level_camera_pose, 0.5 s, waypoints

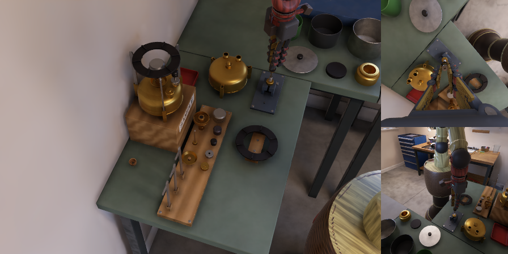R 237 1004 949, 0 100 0, 47 0 -88, 16. Camera 1162, -1 82 57, 100 2 0
R559751487500600500547500412016

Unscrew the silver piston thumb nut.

R559751487500600500600500498012
